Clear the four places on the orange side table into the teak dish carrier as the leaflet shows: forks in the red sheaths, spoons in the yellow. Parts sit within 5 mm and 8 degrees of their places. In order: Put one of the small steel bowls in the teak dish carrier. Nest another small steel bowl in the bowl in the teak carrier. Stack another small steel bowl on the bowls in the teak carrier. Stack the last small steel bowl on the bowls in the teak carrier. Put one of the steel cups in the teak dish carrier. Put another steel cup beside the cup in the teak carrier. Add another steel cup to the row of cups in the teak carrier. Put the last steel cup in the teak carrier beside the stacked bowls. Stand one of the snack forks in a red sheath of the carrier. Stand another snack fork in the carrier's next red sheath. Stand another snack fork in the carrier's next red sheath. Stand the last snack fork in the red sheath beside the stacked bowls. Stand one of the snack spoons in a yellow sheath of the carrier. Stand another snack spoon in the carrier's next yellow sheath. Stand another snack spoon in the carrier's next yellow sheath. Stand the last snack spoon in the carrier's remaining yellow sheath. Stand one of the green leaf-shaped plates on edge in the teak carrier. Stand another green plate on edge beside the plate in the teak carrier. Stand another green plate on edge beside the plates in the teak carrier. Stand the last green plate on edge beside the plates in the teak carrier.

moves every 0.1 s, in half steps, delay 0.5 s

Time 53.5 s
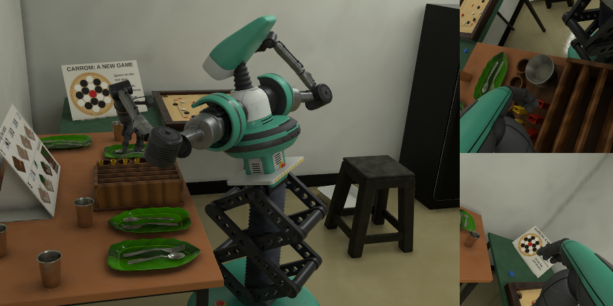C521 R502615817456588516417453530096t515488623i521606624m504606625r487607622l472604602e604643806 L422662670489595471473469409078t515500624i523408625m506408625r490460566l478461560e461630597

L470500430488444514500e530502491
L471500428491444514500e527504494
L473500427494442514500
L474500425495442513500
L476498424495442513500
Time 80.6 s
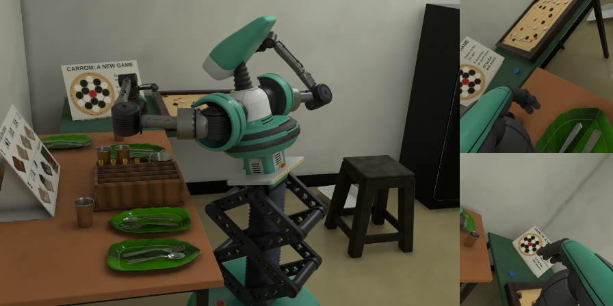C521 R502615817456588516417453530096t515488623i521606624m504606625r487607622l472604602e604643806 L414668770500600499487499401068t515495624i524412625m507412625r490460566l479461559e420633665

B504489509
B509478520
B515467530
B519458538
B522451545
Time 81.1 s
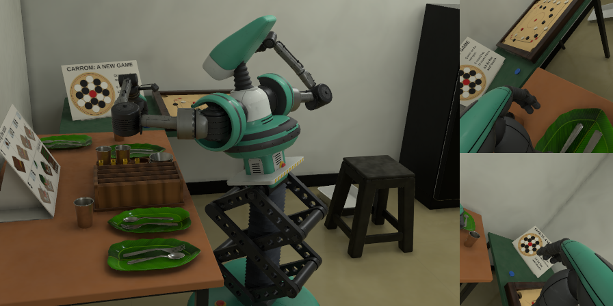C521 R502615817456588516417453530096t515488623i521606624m504606625r487607622l472604602e604643806 L414668770500600500487500401068t515495624i524412625m507412625r490460566l479461559e420633664

B525446550
B527443552
B526443552
B525446550
B523451545
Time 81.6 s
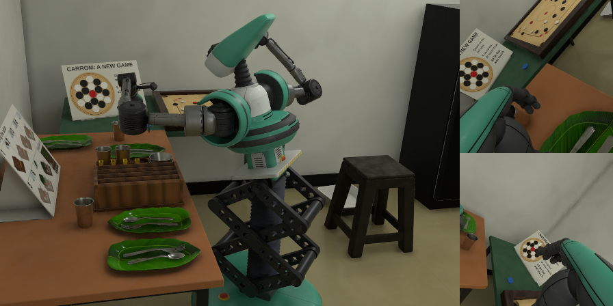C521 R492615831454588512414453522096t515488623i521606624m504606625r487607622l472604602e596643826 L410668774500600500497500400068t515495624i524412625m507412625r490460566l479461559e425633669

B519458538
B514467530
B509478520
B504489510
hold
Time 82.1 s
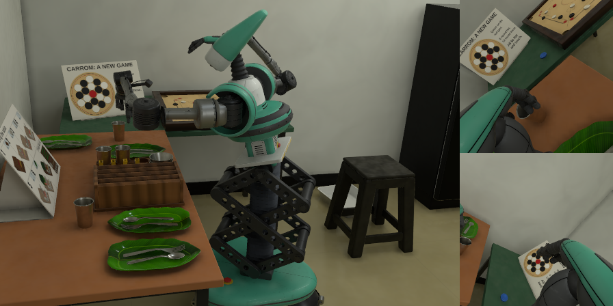C521 R469615853453588502412453505096t515488623i521606624m504606625r487607622l472604602e572643867 L399668781500600499516499401068t515495624i524412625m507412625r490460566l479461559e435633681

hold
hold
hold
L494504522500502500500t500501500i500498500m500498500
L484508545t500504500i500495500m500495500
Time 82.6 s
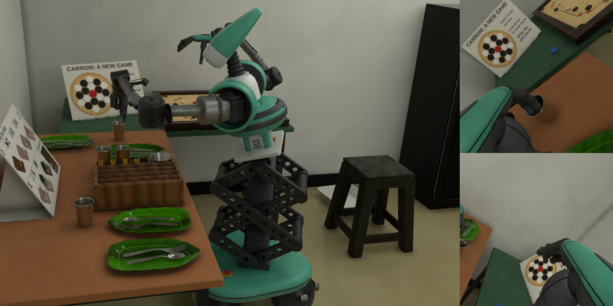C521 R458615860453588498412453498096t515488623i521606624m504606625r487607622l472604602e557643886 L394668783500600499524499403068t515495624i524412625m507412625r490460566l479461559e438633687

L471520571
L463528589
L470530577
L481524550
L491512522
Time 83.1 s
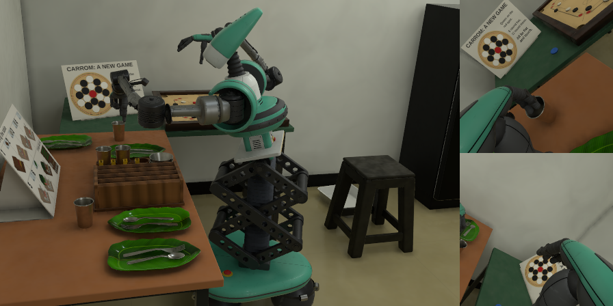C521 R458615860453588499412453498096t515488623i521606624m504606625r487607622l472604602e557643886 L393669786500600500523500403070t515496624i524411625m507411625r490460566l479461559e438633689

L497502506
hold
hold
L493518496t500497500i500503500m500503500
L489536491501500499500t500495500i500505500m500505500e500512494
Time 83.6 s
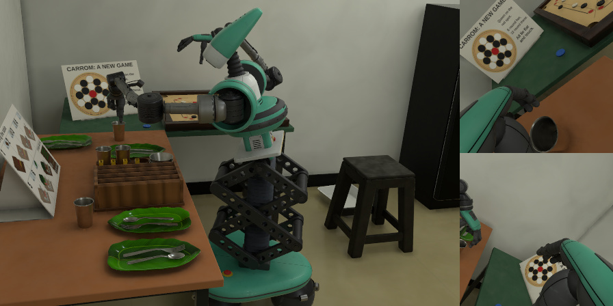C521 R458615860453588499412453498096t515488623i521606624m504606625r487607622l472604602e557643886 L386675804500600499523499403077t515499624i524407625m507407625r490460566l479461559e434636710

L493542493
L497538497t500496500i500502500m500502500
L501524501t500489500i499505500m500505499r500500498l500500498
Lt499500500i500501500m500501500r500501500l500500501
Lr500500501l500500501
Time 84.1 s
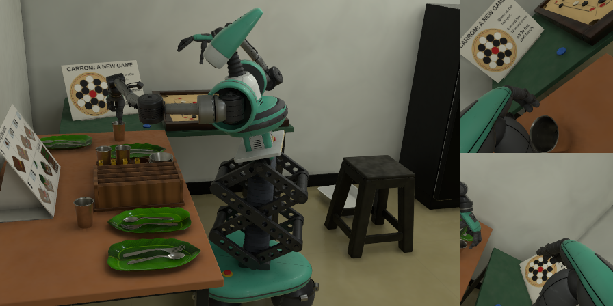C521 R458615860453588499412453498096t515488623i521606624m504606625r487607622l472604602e558643886 L385678803500600500523500403074t515498624i524409625m507408625r490460566l479461559e434636710

Lr500500501
Lt500497500i500503500m500503500
Li500505500m500505500
Lt500495500i500505500
Lt500496500i500505500m500505500
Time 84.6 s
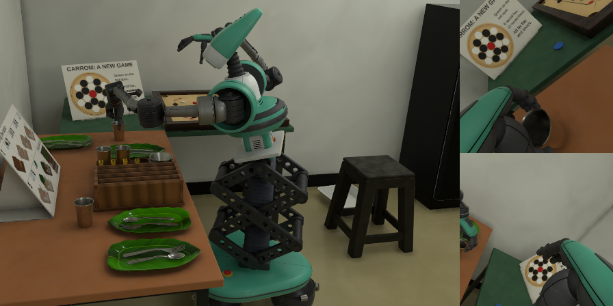C521 R458615860453588499412453498096t515488623i521606624m504606625r487607622l472604602e557643886 L384685803501600500524500403061t515490625i524414625m507414625r490460565l479461559e434640710

Lt500496500i500505500m500505500
Lt500496500i500505500m500505500
Lt500501500i500505500m499500500
Lt500495500i500502500m500502500l500500499
Lt501487499i499504500m500505499r500500497l500500498
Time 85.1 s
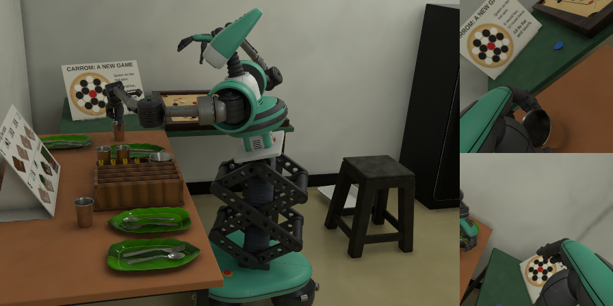C521 R458615859453588499412453498096t515488623i521606624m504606625r487607622l472604602e557643886 L384685803500600500524500403056t515489624i524418625m507417625r490460566l479461560e434640710

Lt502478497i499508499m500509498l501500497
L501496499i499509498m500510497r500500497
L501480499t501479496i499512498m500512497r500500497l501499497
L504462502r500500497
L526446511501498501500r500500497l501500498
L553436522r500500497l500500498
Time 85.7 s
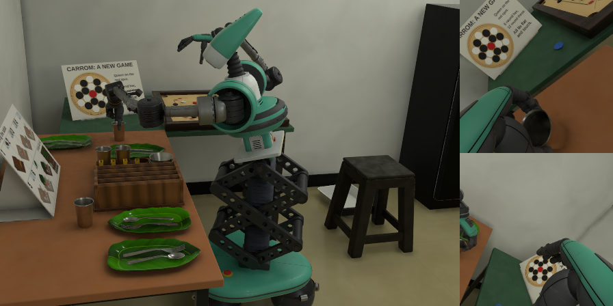C521 R458615859453588499412453498096t515488623i521606624m504606625r487607622l472604602e557643886 L384685803500600500524500403051t515487625i524422626m506421626r490460565l478461559e434640710

L575438531500496500500e500460494
L589446534499494499500r500499497l500500498e502458496
L595448535499490499500
L595448532500488500500l500499498
L591448530501488499500
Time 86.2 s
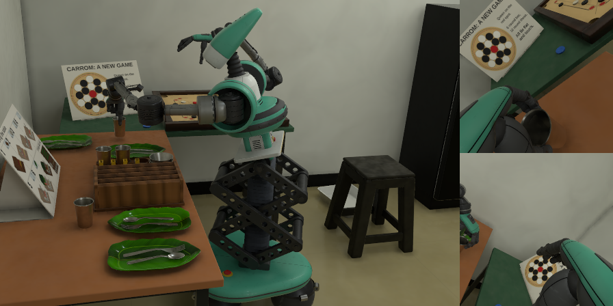C521 R458615859453588499412453498096t515488623i521606624m504606625r487607622l472604602e557643886 L387678804500600501524501403049t515486624i524422625m507421625r490460561l479460555e434637709

L583454527501488499500r499499499
L563466521e505464514
L541476514500498500500e504474513
L521488508r500498499l500499499
hold
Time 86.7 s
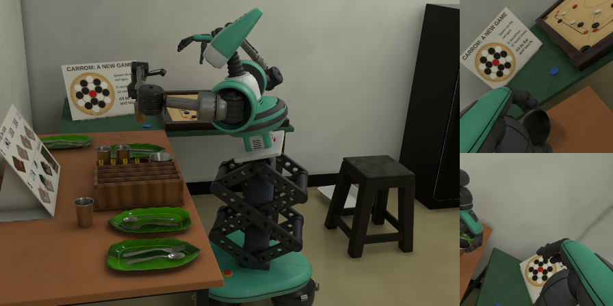C521 R458615859453588499412453498096t515488623i521606624m504606625r487607622l472604602e558643886 L410663813499600500531500405049t515486624i524422625m507421625r491459557l479460552e435626708

hold
hold
B500501501
B499506508
B496517520
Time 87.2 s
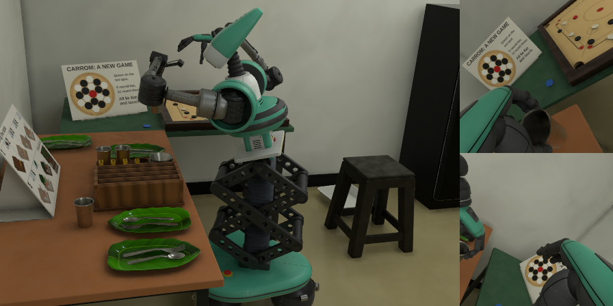C521 R458615860453588499412453498096t515488623i521606624m504606625r487607622l472604602e558643886 L425655818500600501537501407049t515486624i524423625m507421625r490458556l478459551e435619711

B493530534
L501496486 B490540546
B488547555
B487552560
B487553562
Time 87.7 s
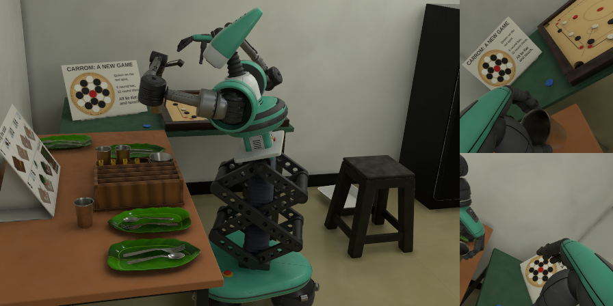C521 R457615859453588498412453497096t515488623i521606624m504606625r487607622l472604602e556643885 L424655816500600500537500407049t515486624i524422625m507421625r490457556l478458550e436619709

B487551560
B488546554
Lt502478497m499511498 B490539545
B493529534
B496517519
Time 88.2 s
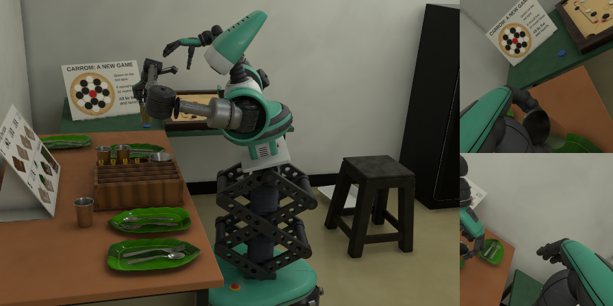C521 R445615819454588490414453481096t515488623i521606624m504606625r487607622l472604602e538643864 L420655772500600501553501415049t515486624i524423625m507421625r490457556l478458550e451619669

hold
hold
hold
hold
hold
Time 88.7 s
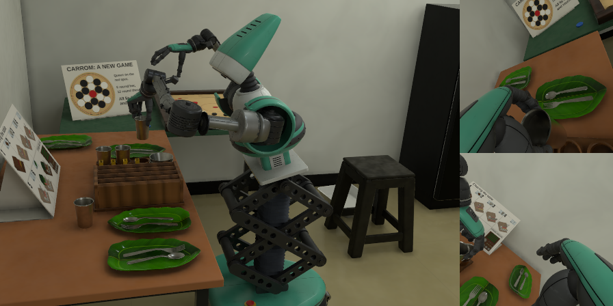C521 R440614776457588482419453465096t515488623i521606624m504606625r487607622l472604602e522643838 L425654724499600501568501427049t515486625i524423625m506422625r490457556l478458550e475619629

L502514496
L500534497
L500556494501500499500
L499568490
L499562490
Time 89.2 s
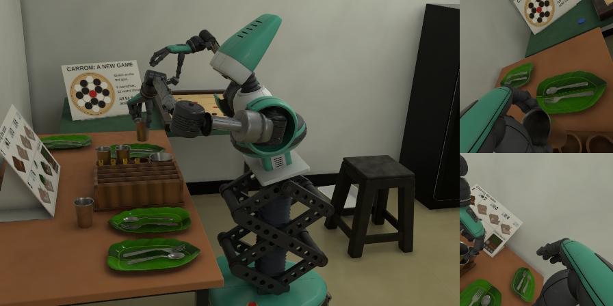C521 R440615776457588481419453465096t515488623i521606624m504606625r487607622l472604602e522643838 L424655724500600501569501427049t515486625i524423625m506422625r490457556l478458550e475619629

L499542493
L499520499
L500506500
hold
hold
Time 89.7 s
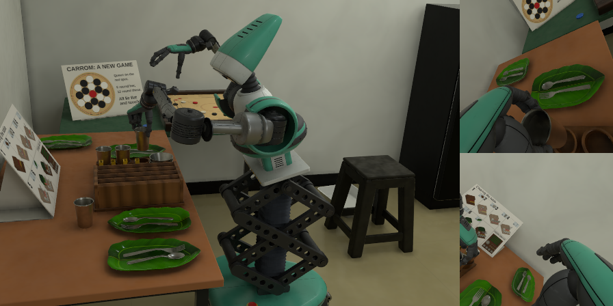C521 R440615776457588481419453465096t515488623i521606624m504606625r487607622l472604602e522643838 L424666723500600501569501427049t515486625i524423625m506422625r490457556l478458550e475625627

hold
L497514497e500498500
L494528497499500499500
L496532498
L500532500
L500528500
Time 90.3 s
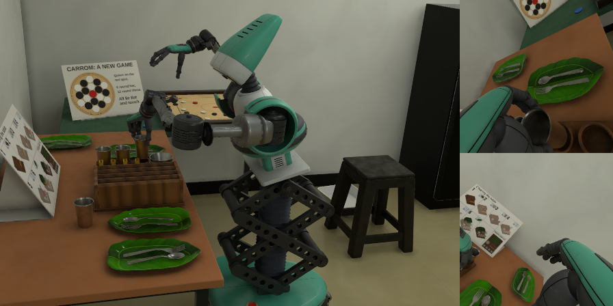C521 R440615776457588481419453465096t515488623i521606624m504606625r487607622l472604602e522643838 L424672722500600501569501427049t515486625i524423625m506422625r490457556l478458550e475628626

L500524500
L500514500
Lt501478496
hold
hold
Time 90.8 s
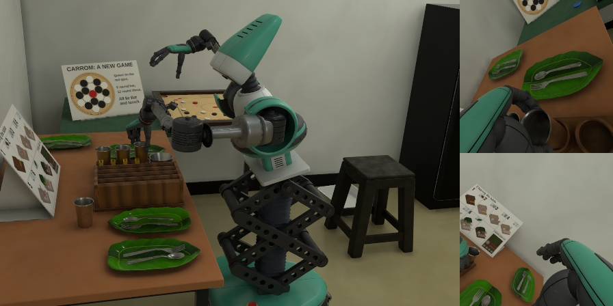C521 R440615776457588481419453465096t515488623i521606624m504606625r487607622l472604602e522643838 L423680722501600501569500427049t515486625i524423625m506422625r490457556l478458550e475631626

Lt500489499i499506500m500505499
Lt500501500i500501500m500501500
Li500499500m500499500
Lt500501500i500498500m500498500
L501502499t500501500i500498500m500498500
Lt500502500i500497500m500497500
Lt500507500i500492500m500492500r500502504l500501503
hold
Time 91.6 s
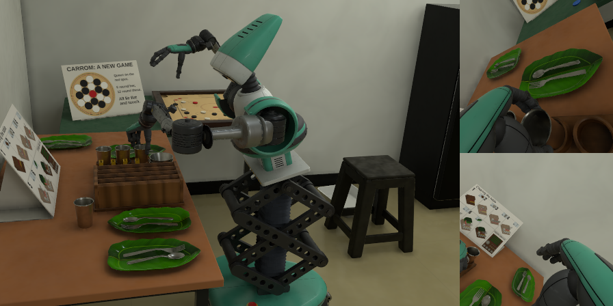C521 R440615776457588481419453465096t515488623i521606624m504606625r487607622l472604602e522643838 L423682722501600501569500427051t516488625i524422626m506421625r490457556l478458550e475632626

Lr500502507l501502506
Ll501501503
L500488500r500500503
L500468500r500500502l500500502
L500456500r500500502
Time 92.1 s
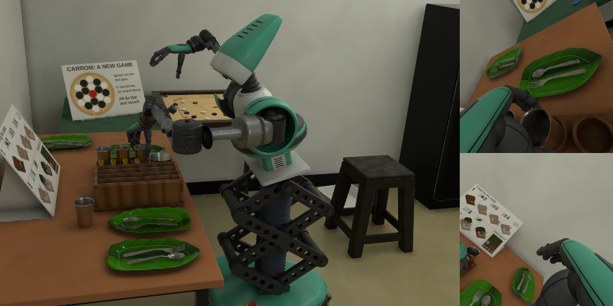C521 R440615776457588481419453465096t515488623i521606624m504606625r487607622l472604602e522643838 L423682722501600501569500427062t515492625i524415626m506415626r490458557l478459552e475632626

L500454500t500499500r500500502
L500464500r500500502l500500502
hold
L500496500
hold
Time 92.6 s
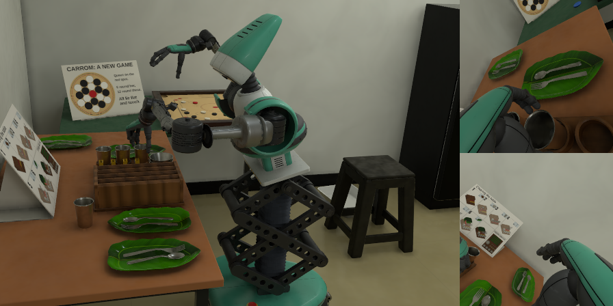C521 R440615776457588481419453465096t515488623i521606624m504606625r487607622l472604602e522643838 L423678722501600501569500427069t515495625i524412626m506412625r490459564l478460557e475631626

hold
L496484484t500505500i500495500m501495500l501501500e506486492
L490470466500496500500
L480470431501490499500
L470480400503486497500i500498500
L463488381503484497500
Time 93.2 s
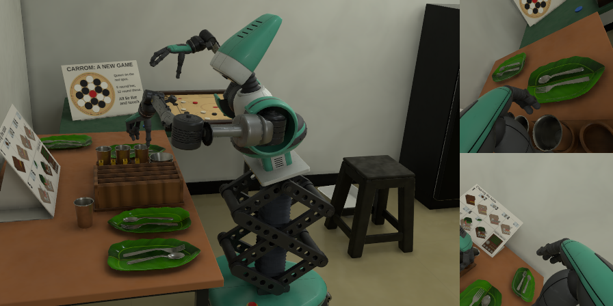C521 R440615776457588481419453465096t515488623i521606624m504606625r487607622l472604602e522643838 L423672722501600501569500427068t515495625i524412626m506412625r490459566l478460559e475628626

L462496377501482499500e545504439
L463500376501480499500e544502445
L465500377501480499500e541506453
L466502378499482499500e540508460
L468502377499482499500e535506467
